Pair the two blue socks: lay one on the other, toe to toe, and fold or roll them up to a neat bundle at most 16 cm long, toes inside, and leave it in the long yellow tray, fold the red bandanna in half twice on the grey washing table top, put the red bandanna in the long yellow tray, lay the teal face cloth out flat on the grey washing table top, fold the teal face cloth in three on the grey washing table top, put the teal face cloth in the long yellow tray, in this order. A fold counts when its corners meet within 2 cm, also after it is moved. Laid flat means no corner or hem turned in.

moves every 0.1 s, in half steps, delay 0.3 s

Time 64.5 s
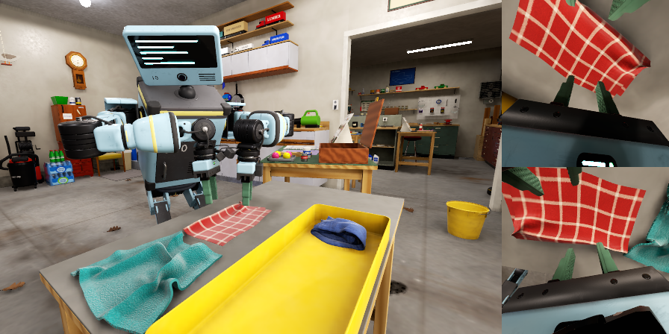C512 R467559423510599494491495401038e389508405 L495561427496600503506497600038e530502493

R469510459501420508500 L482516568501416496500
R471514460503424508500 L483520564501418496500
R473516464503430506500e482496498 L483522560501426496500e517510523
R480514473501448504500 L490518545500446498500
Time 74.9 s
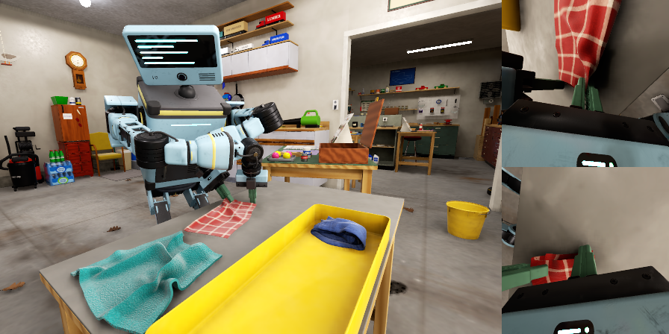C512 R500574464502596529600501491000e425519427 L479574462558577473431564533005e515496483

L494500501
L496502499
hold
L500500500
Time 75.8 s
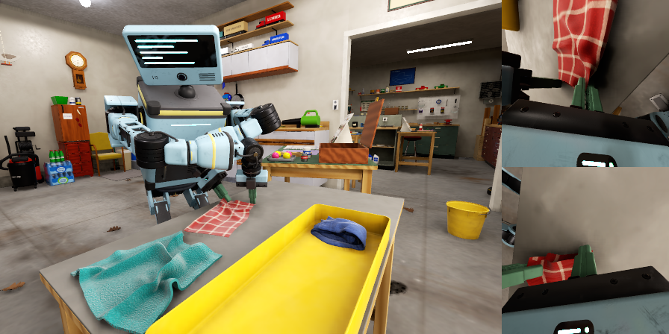C512 R500574464502596529600501491000e425519427 L477574463558577473431564533004e514497482

R493476493
R488488484
R486500484
R488508488
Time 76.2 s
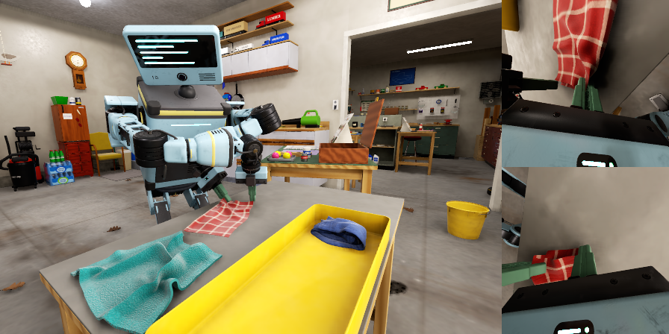C512 R499571464503596529600500491000e425517426 L477574463557577473430564533004e514497482

R493516493
R498520498
R500520498
R500516500
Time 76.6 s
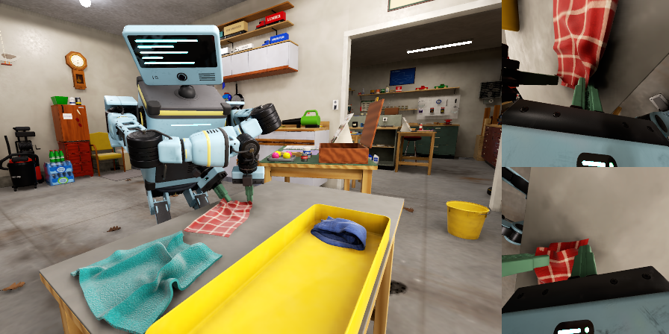C512 R497571461503596529600500491000e422517423 L477574463557577473430564533004e514497482

R500510500
hold
hold
hold
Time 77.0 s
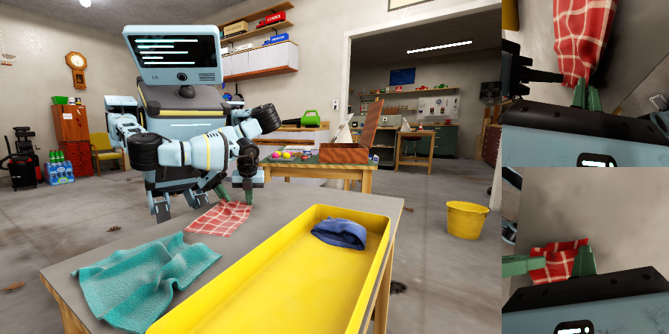C512 R497574461503596529600500491000e421519424 L477574463558577473430564533004e514497482

R500508502
R500510502
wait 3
R500512502
hold
hold
R501506506
R501502508
R502492512
R502482516
R502472514
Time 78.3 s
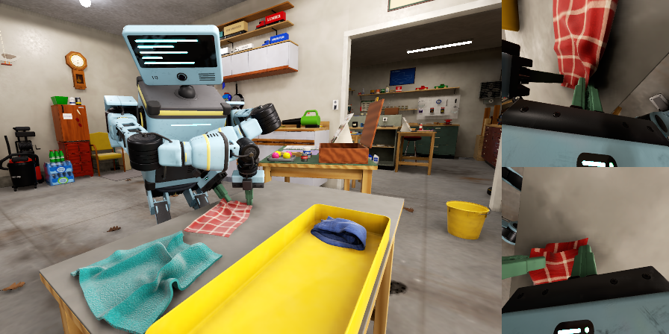C512 R497574461503596529600500491000e421519424 L477574463558577473430564533004e514497482

R501468510
R501470506
R502478502
R500488500
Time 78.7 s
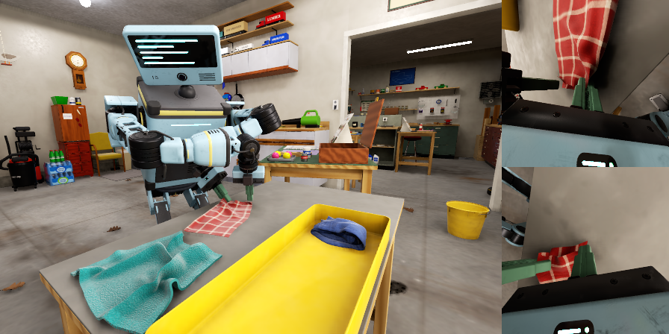C512 R497570464503596529600500491000e422518424 L477574463557577473430564533004e514497482

R500496502
hold
hold
hold
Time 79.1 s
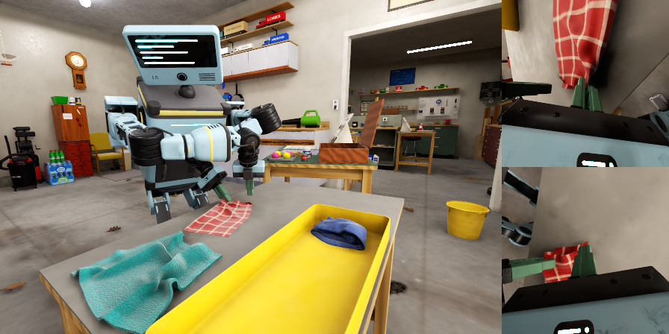C512 R497566465503596529600500491000e423516424 L477574463558577473430564533004e514497482

R499506506
R496512514
R495520520
R496528518
R497530510
R500528502
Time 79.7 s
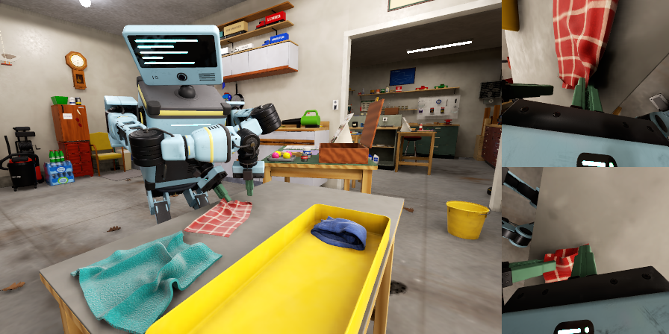C512 R497567466503596529600500491000e423517424 L477574463557577473430564533004e514497482

R500522500
R500514500
R500508500
hold
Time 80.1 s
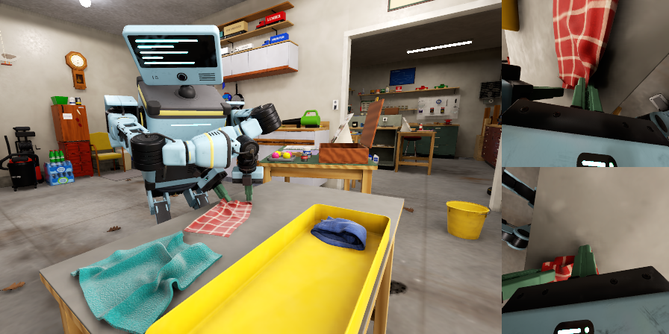C512 R496573469503596529600500491000e423520425 L477574463557577473430564533004e514497482

hold
hold
R500508500
hold
hold
R500510502
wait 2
L498500500
L494496501e491486495
L492494503e485476492
L492494503e489480494
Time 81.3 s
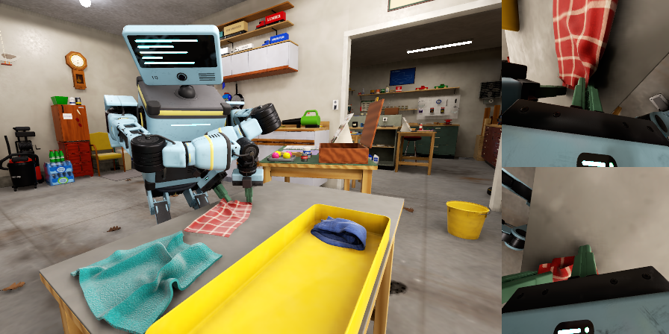C512 R496574469503596529600500491000e423521426 L476574463558577473430564533004e514497482

L494494503502500502500e488482496
L492494503
L491494505
L491494505500500502500
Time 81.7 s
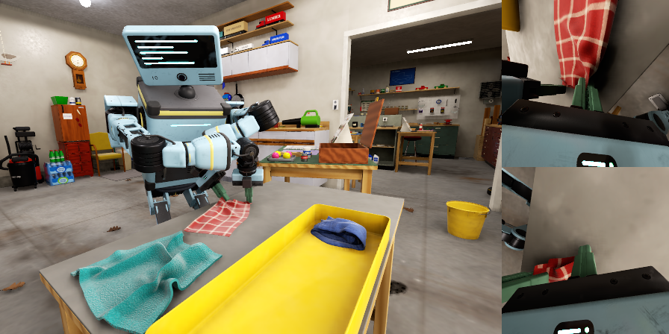C512 R496574469503596529600500491000e423521426 L475572463557577473430564533004e511493481

L492494503500500502497
R500508500 L492494503
L492494503
R500510502 L492494503502500502500
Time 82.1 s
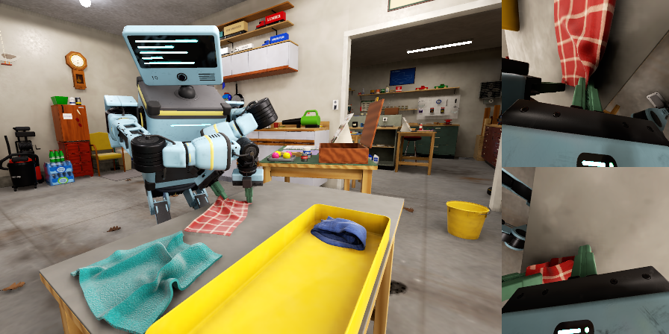C512 R496574469503596529600500491000e423521426 L473571464556578473430563534003e510492480

L492494503
L494496503502500500509
L492496503500500500500
L494496501
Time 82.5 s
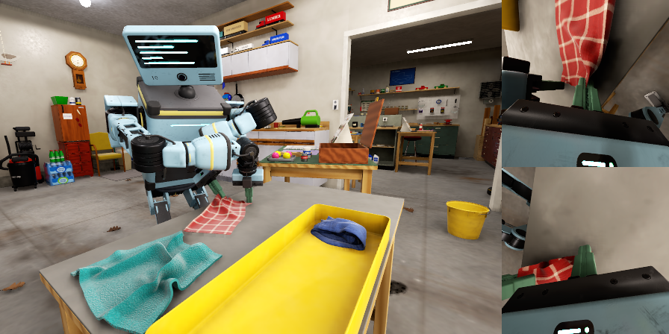C512 R496574469503596529600500491000e423521426 L471570465556579473429562534002e509491480

hold
hold
hold
hold
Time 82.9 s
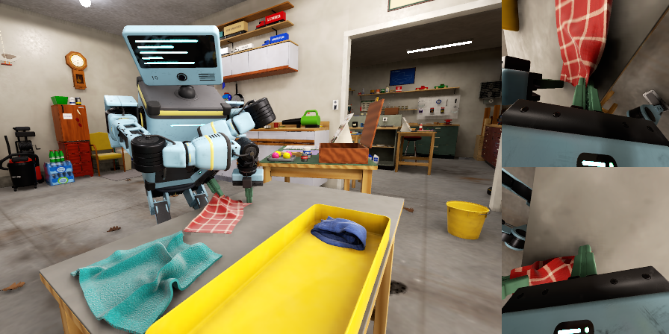C512 R496574469503596529600500491000e423521426 L469569466555579474429561534003e508491479

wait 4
R495510503 L504504499
R493508505 L506504497
R491508507 L507504495
R491508507 L507504495
R489508505 L506506497
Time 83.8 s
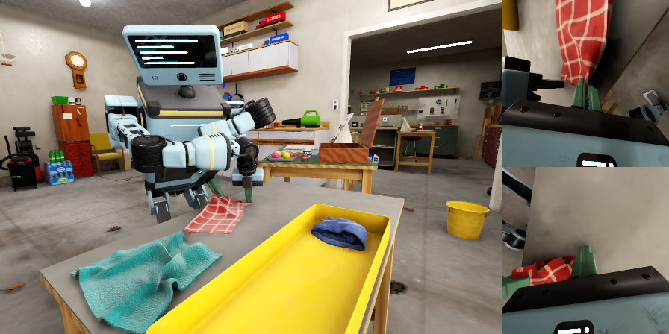C512 R496574469503596529600499491000e423521425 L470569465555579474429561534003e508491480

R489508505 L506506497
R489508505 L505504497
R489508505 L505504497
hold
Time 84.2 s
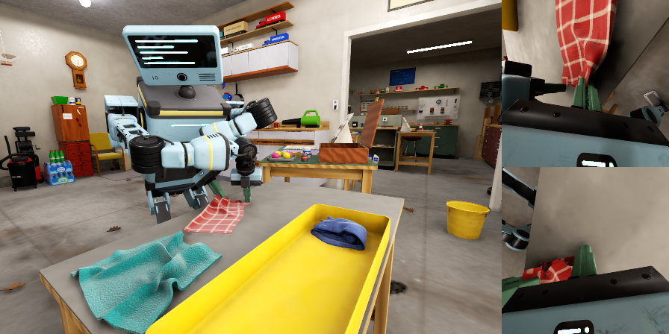C512 R495574470503596529600499491000e422522425 L471570465555579474429561534003e509492480

R495508503 L502502498
hold
R498508502
hold
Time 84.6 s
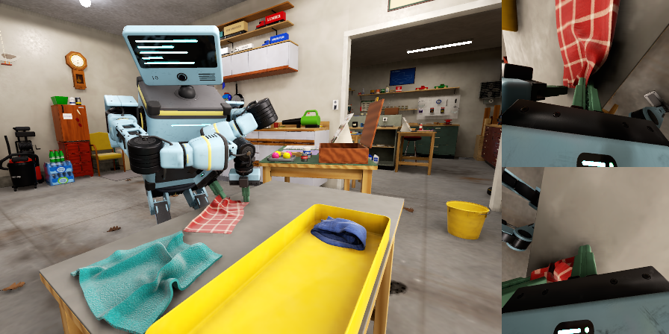C512 R493574471504596529600499491000e421522424 L472571464555579474429561534003e510492480

R498504502
R498500502
R498490500
R500480500
R500466500500498500500
R498458500500490500509
R495464493500468498500
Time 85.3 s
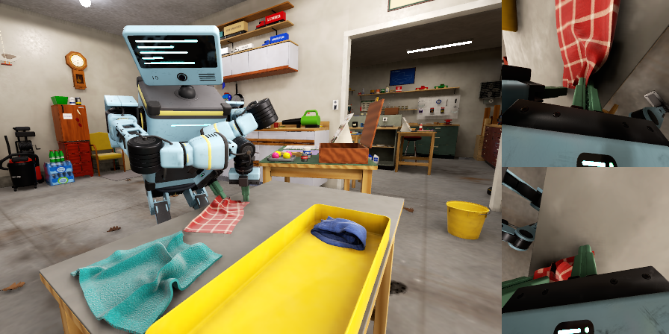C512 R493573471503596529600500491000e421522424 L472571464555579474429561534003e510492480

R490478488499444494515e508478499
R488490484499428492500e506480499
R486494482499422492507
R486498484499420490500
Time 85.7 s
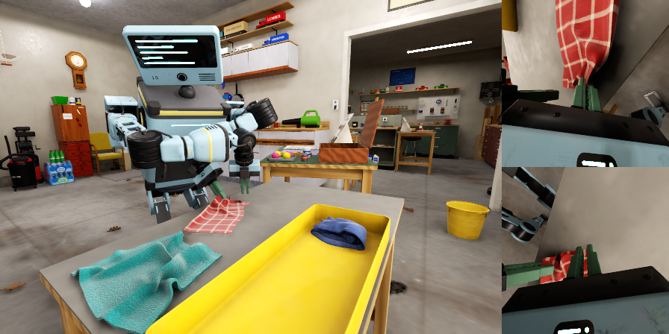C512 R492566470499596529600499507014e422518424 L472571464555579474429561534003e510492480

R486502486502420486505
R487508490504422482500
R489512494506426483503e493502495
R490510497506440485500
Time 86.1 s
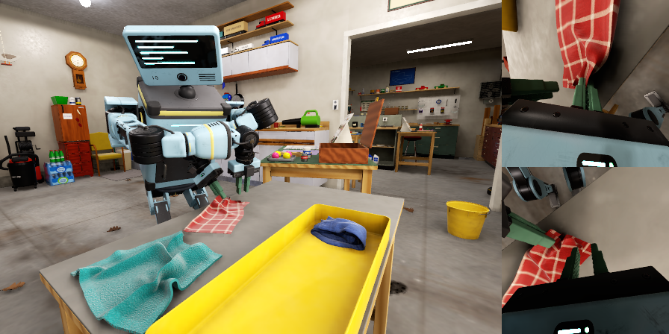C512 R489564466491596525579492561027e423515424 L472571464555579474429561534003e510492480

R494506499506458489500
R496504499503476494500
R498502500502490498500
R500502500
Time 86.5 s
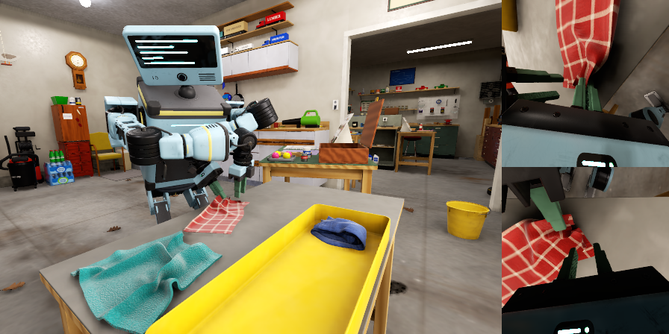C512 R487567465490596524539482590030e422515423 L472571464555579474429561534003e510492480

R500500500500500500500
hold
hold
R500508502
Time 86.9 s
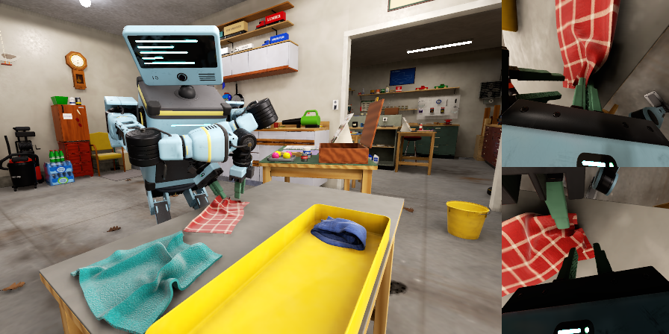C512 R487567465489596525531480593030e421516423 L472571464555579474429561534003e510492480

R500516502
R500524502
R500528502500500500497
R500522502500500500497
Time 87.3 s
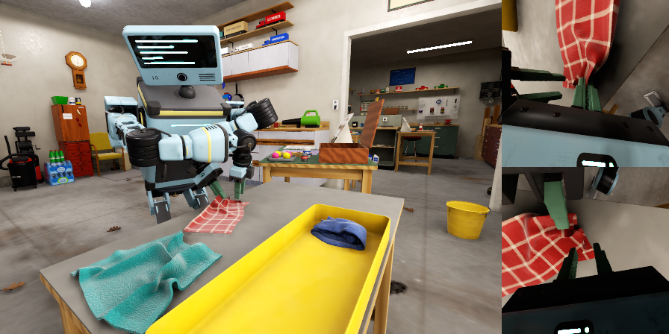C512 R487568465489596525531480593030e421516423 L472571464555579474429561534003e510492480

R500514502500500500492
R500508502
R500504502
hold
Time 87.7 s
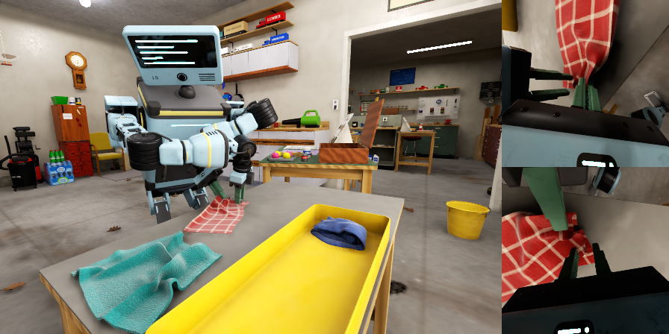C512 R487573466489596525531480593021e421519423 L472571464555579474429561534003e510492480

R500502500500500500492
hold
R500502500500500500495
hold
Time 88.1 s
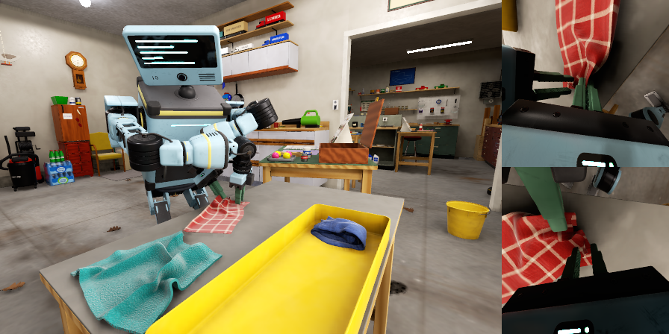C512 R487574466489596524531480593014e421520424 L472571464555579474429561534003e510492480

hold
hold
R500502500500500500495
hold
hold
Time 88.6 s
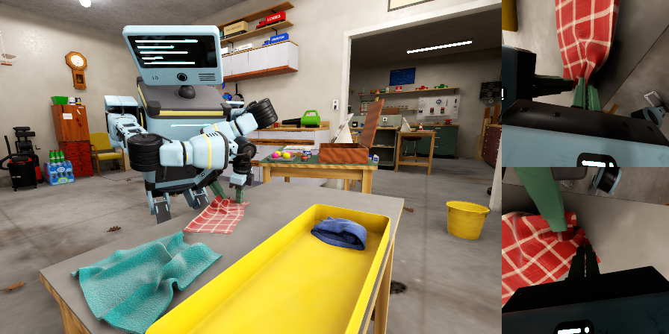C512 R487574466489596524531480593004e421520424 L472571464555579474429561534003e510492480

hold
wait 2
R502496500
R506490499
R512488498
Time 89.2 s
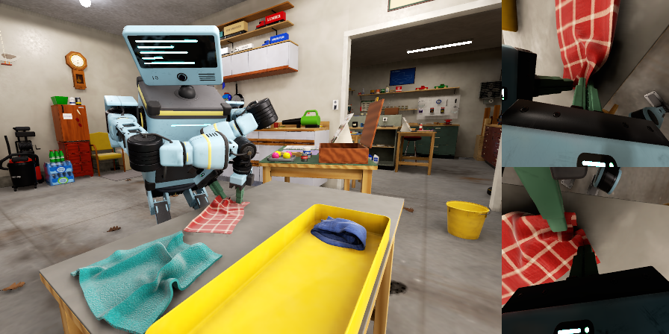C512 R487574466489596524531480593002e421520424 L472571464555579474429561534003e510492480

R516492498
R520498499
R521502497
R516506498
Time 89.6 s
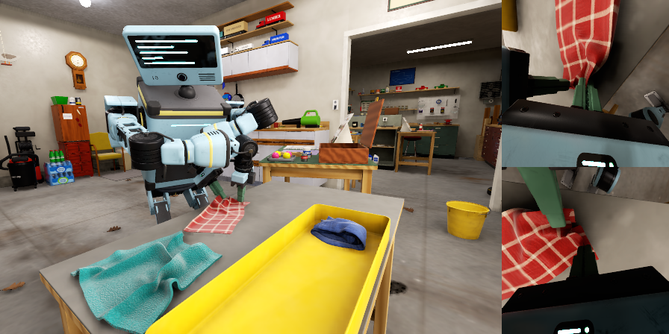C512 R488572466489596524531480593002e422519424 L472571464555579474429561534003e510492480

R510508497
R504508499
R502506500
R500504500
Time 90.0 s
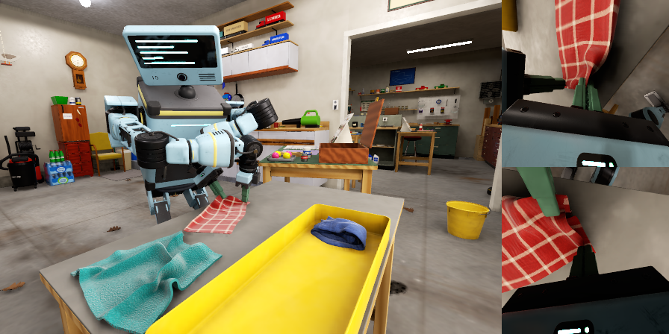C512 R492573465489596525531480593002e425519427 L472571464555579474429561534003e510492480

hold
hold
hold
R500504502
R500508502
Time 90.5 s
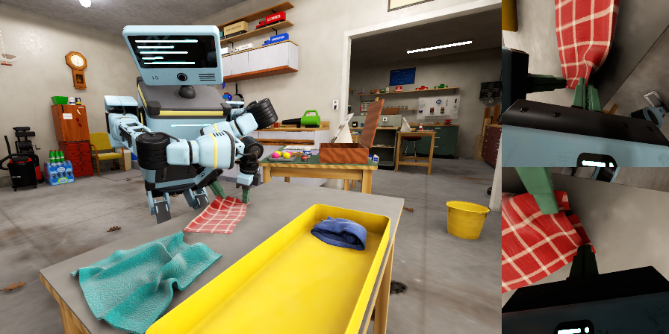C512 R492574465489596524531480593002e426519427 L472571464555579474429561534003e510492480

R500512502
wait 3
R498510502
hold
R500508502
hold
R500510502
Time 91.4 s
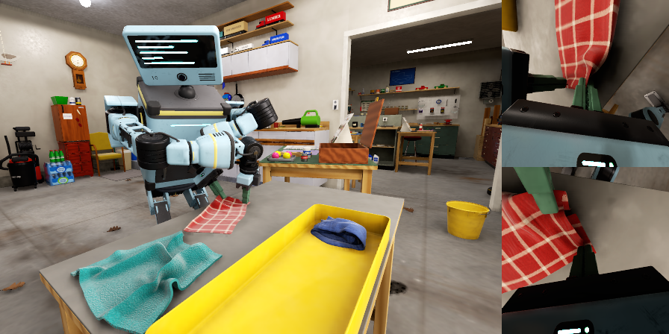C512 R493574465489596524531480593002e426519427 L472571464555579474429561534003e510492480

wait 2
L500498502500498500500
L497494504500492500500
L495492505500488500500
L493492505500488500500e489488494
L493492505500488502500e484484496
L493492507500488502500e486482496
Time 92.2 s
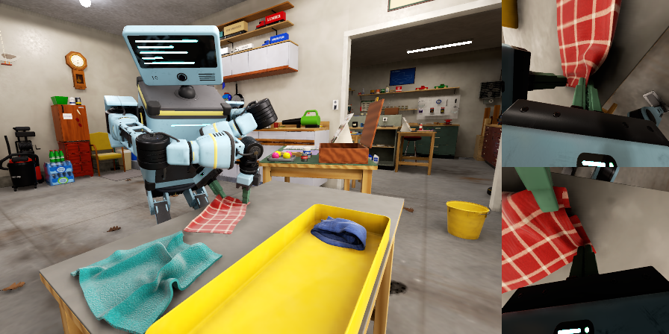C512 R493574465489596524531480593002e426519427 L472570465557579476428561531003e510492480

R500508502 L493492507500488500500e484486496
R500510502 L493492507502490500500e488492496
L493490505502490500500
L491492507500488502500
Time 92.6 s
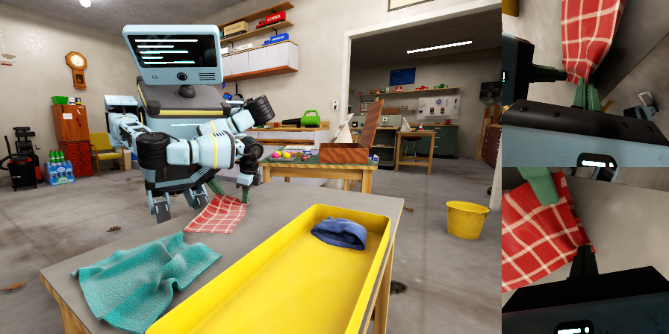C512 R492574465489596524531480593002e426519428 L470568466558579481425561524003e507489479

R500508500 L491490507500488502509
L493492505500490500500
L495496503
R500510500
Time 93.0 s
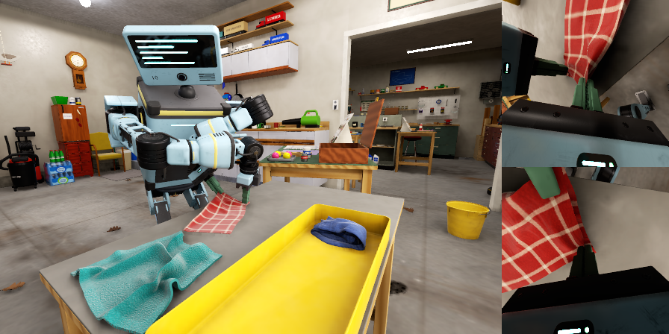C512 R492574465489596524531480593002e426519427 L469567467560579485423561519003e505488479

hold
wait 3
R504510501500502498500 L504500501502502502500
R508508499500504498500 L508500501502504502500
R514508500500506500500 L516500504500506500500e509486505
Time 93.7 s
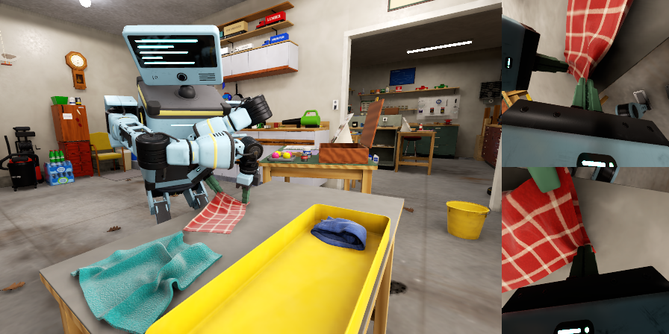C512 R492574465489596524531480593002e425519427 L469566468560579488423562515003e505489478

R520506499500508500500 L522500505500508500500e511476508
R525506497500510498500e505498507 L527500506500510500500e511464510
R527506496500512498500e514504512 L533500507500512500500e518468513
R531506496500514500500e518504517 L535500507500514500500e528478516
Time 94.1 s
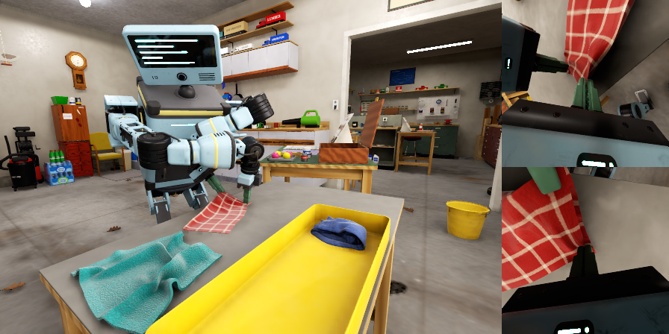C512 R494574465490596525534480592002e426519428 L471566468560579486423561518003e506487479

R535506499500516500500 L537500507500514500500
R533506498500516500500 L535500509500514500500
R531506496500514500500 L533500509500514500500
R529506496500514500500 L531500506500512500500
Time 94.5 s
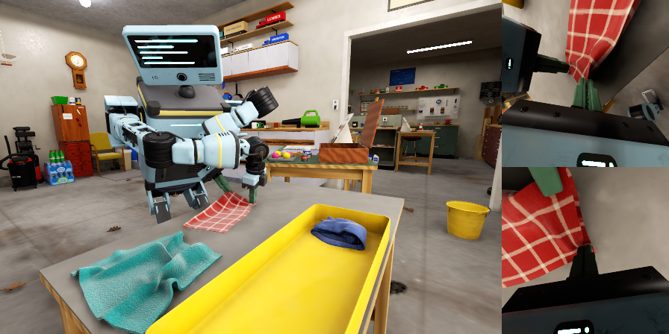C512 R500574465493596526542480588002e429519431 L478566470558579481425561526003e510481482

R527506498500512500500 L527502506500512500500e532500519
R522506499500510500500 L523500505500510500500e532506519
R516506498500508500500 L518500504500506500500e518502513
R510506499 L512500502500504500500
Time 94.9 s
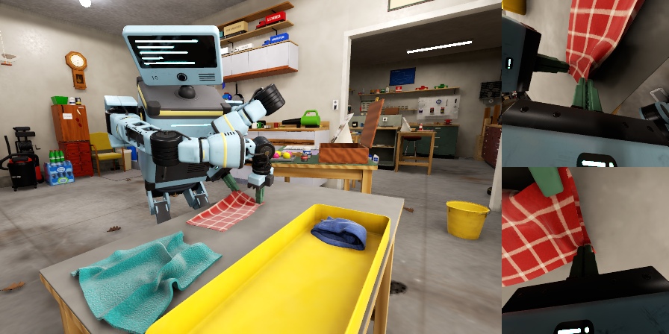C512 R507574464495596526551480583002e433518435 L485566472555579475428561533003e517479486

R506506499500502500500
L502502500
hold
hold
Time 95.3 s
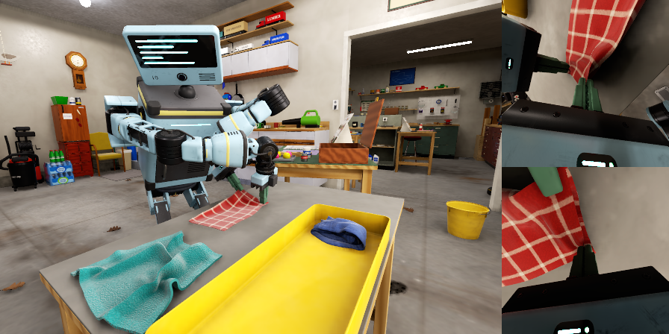C512 R510574464496596527555480581002e436518438 L488566473554579472429561536003e522479489

hold
R500508500
hold
R500510500
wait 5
L500500500500500500518
hold
hold
L502500498
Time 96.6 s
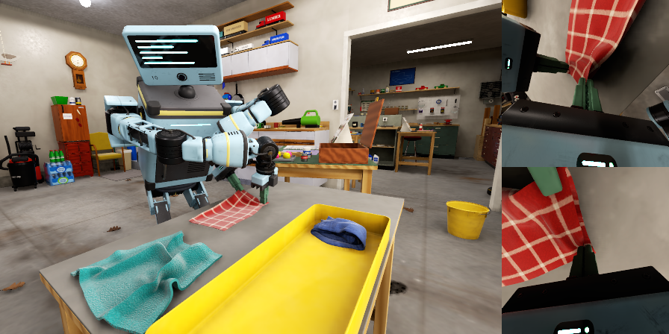C512 R510574464496596526555480581002e436518438 L488566473554579472429561536003e522479489

hold
hold
hold
hold
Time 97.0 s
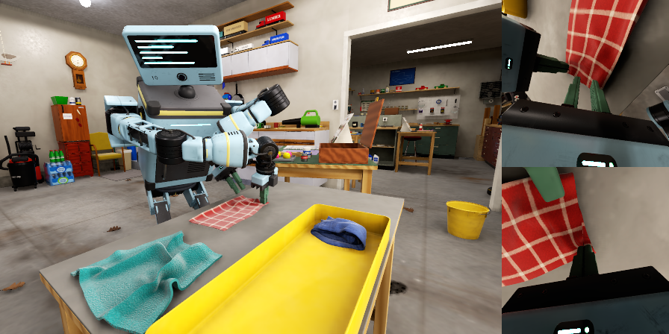C512 R510574464496596526555480581002e436518438 L488566473554579472430561536021e522479489

hold
L494492503
L489482507
L484474510
L482474510
L485480506
L491486505
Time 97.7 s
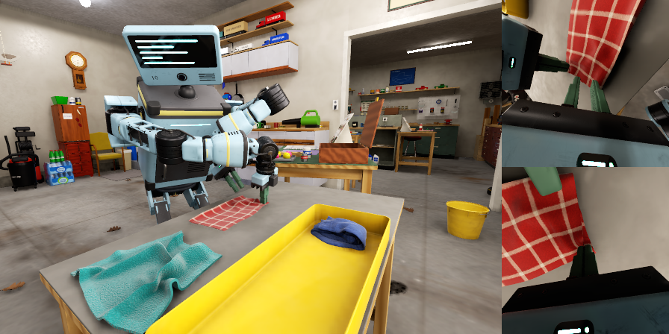C512 R510574464496596526555480581002e436518438 L487564473554579472429561536021e522478489

hold
R500512500500502500500 L500498500
hold
R500510500
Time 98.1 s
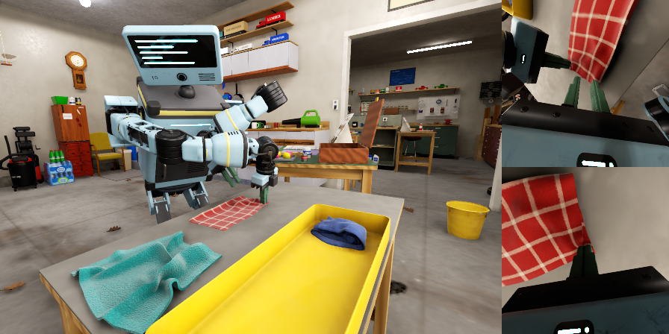C512 R510574464496596526555480581002e436518438 L484559475554579472430561536021e520475489

hold
R500506500
R500504502500500500510
R501502504500500500507
R503502505500500500509
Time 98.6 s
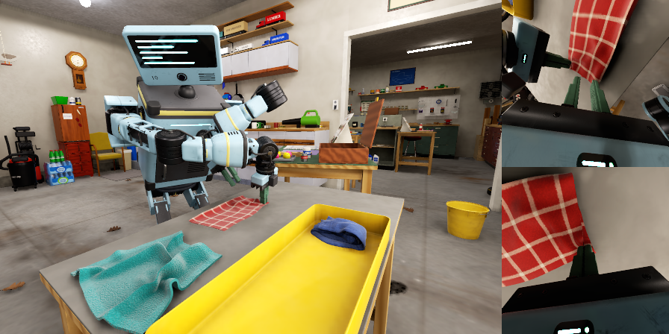C512 R510574464497596526556480581002e436518438 L484559475554579472429561536021e520475489

R505502507
R507500509500500500516
R505502507
R503502505
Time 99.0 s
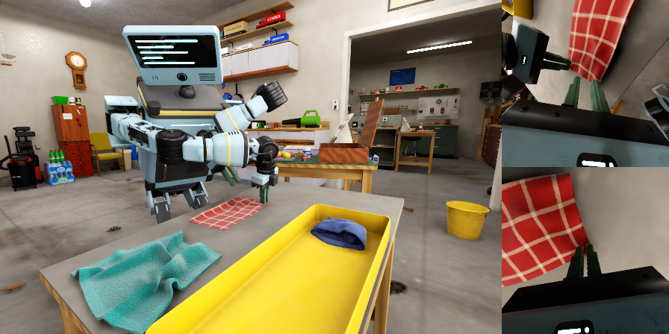C512 R510574465497596526555480581015e436517438 L484559475554579472429561536021e520475489

R501502504
hold
hold
hold
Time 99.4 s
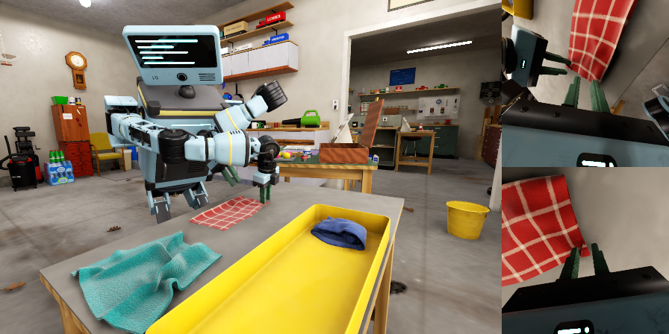C512 R511574466497596526556480581024e437517440 L484559475554579472429561536021e520475489

R500490500
R500478500
R500466500
R500458500
R500462500
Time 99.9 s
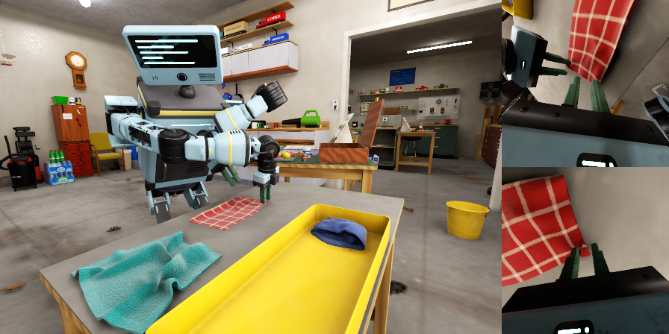C512 R511573467497596526556480581024e437517440 L484559475554579472429561536021e520475489

R500474500
R500486500
hold
hold
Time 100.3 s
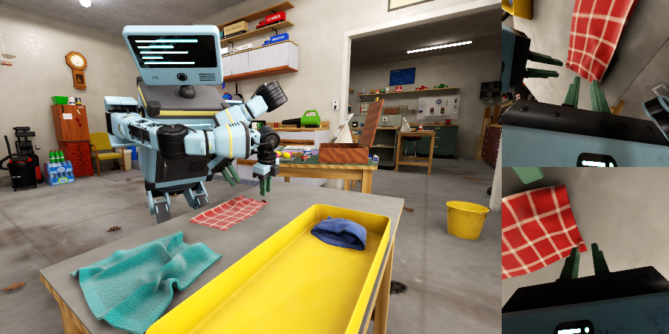C512 R511565467497596526556480581024e437513439 L484559475554579472429561536021e520475489

hold
R495506491492502499495
R488510482482506498485
R482516471474510496500
R476524466468512498500e483490475
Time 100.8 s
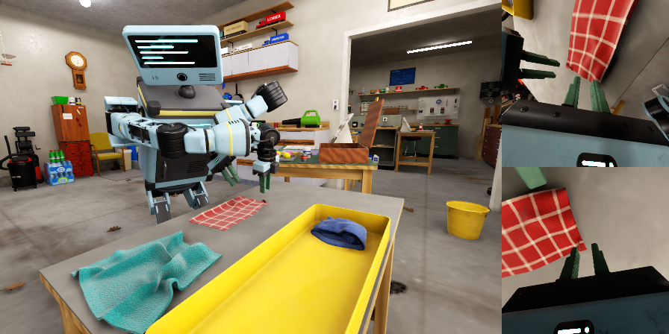C512 R511563467497596526556480581024e437513438 L484559475554579472429561536021e520475489

R482528473474510498500
R490530484484506498500
R495532493
R498530498498500500503
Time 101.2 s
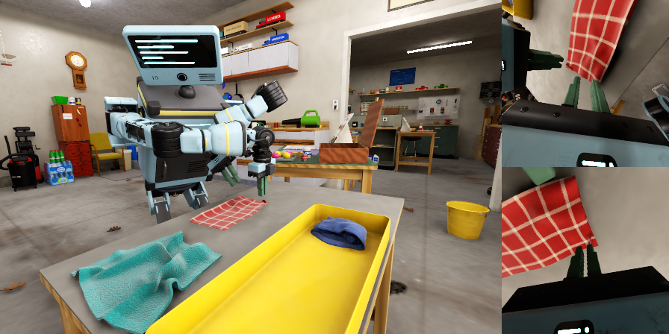C512 R508567461500600508561493579008e434512434 L484559475554579472429561536021e520475489

R500522500500500500503
R500514500500500500496
R500506500
R500502500
